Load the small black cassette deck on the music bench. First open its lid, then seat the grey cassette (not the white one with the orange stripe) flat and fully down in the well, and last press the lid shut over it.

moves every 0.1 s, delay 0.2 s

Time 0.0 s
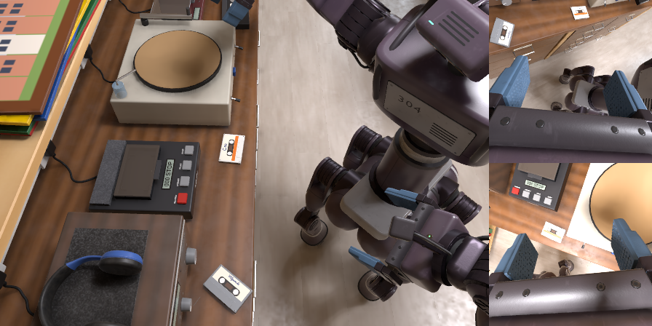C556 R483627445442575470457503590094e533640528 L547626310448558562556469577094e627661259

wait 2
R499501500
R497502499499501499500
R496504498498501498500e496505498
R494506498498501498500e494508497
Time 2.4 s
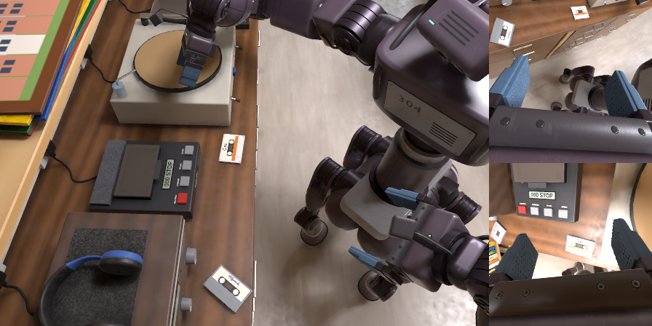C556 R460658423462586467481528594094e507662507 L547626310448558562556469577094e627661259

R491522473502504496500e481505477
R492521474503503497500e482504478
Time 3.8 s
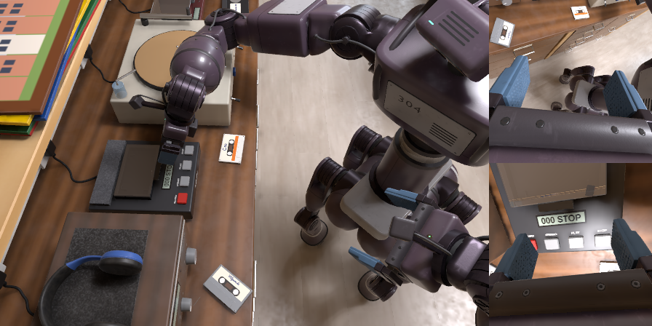C556 R450685389464593492499508600094e483663476 L547626310448558562556469577094e627661259

R497505492502501502500e495496491
R498503495502501502500e496496493
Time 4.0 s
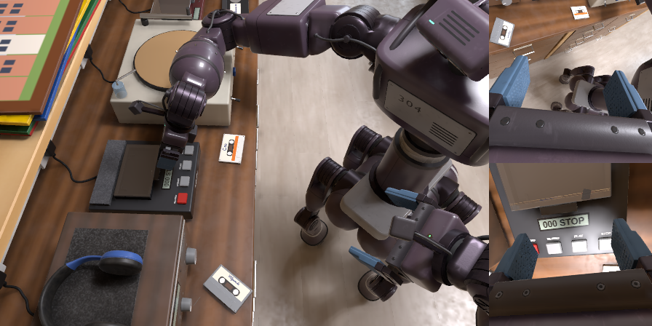C556 R449687387461592496500504600094e481662473 L547626310448558562556469577094e627661259

R498503496502501502500e496497494
R497503496502501501500e497497495
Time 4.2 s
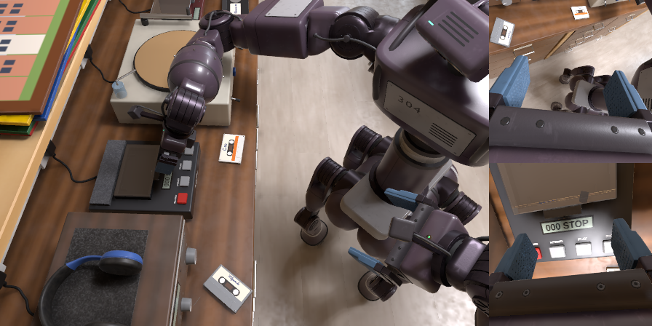C556 R448688385460592498501503600094e480661471 L547626310448558562556469577094e627661259

R498502498501500501500
R500499499500500501500
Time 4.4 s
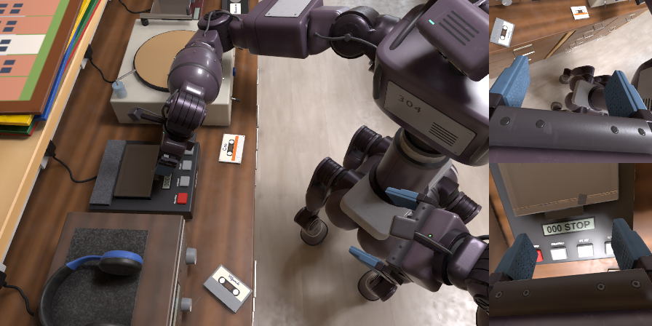C556 R448689384459591500502501600094e479660470 L547626310448558562556469577094e627661259

hold
R499501499
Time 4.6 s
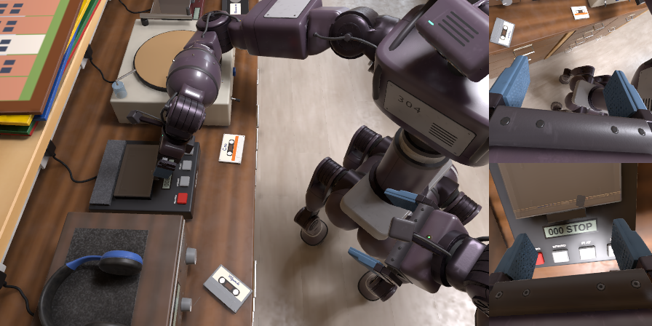C556 R447689384458591501502500600094e478660469 L547626309448558562556469577094e627661259

hold
hold
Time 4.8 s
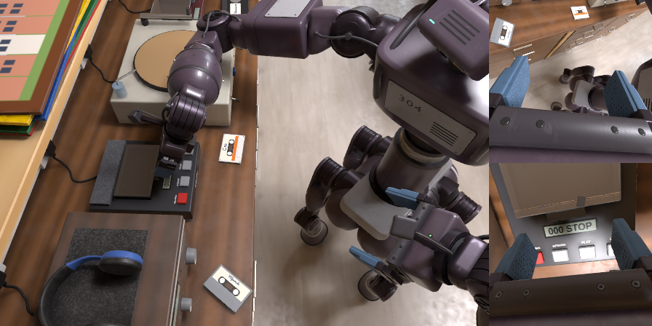C556 R447689384458591501502500600094e478660469 L547626310448558562556469577094e627661259

hold
R500502500500500499480
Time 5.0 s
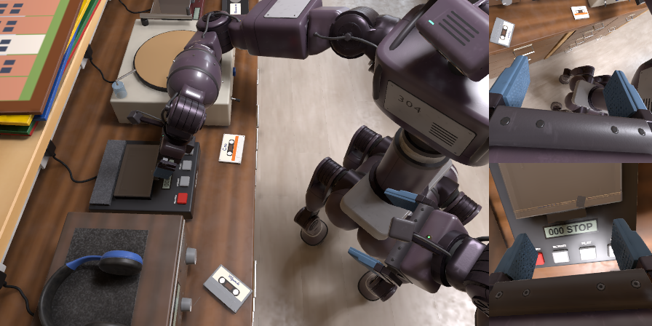C556 R447690384458591501502500600094e478660469 L547626310448558562556469577094e627661259

R498513498500500497500
R496523497500500494500
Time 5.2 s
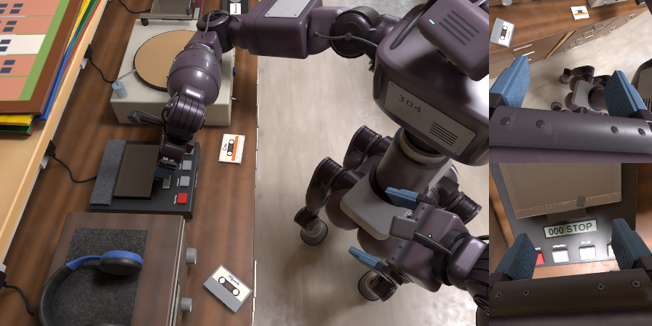C556 R447689384458591501502500600094e478660469 L547626310448558562556469577094e627661259

R495526497500500494500
R495523497500501496500
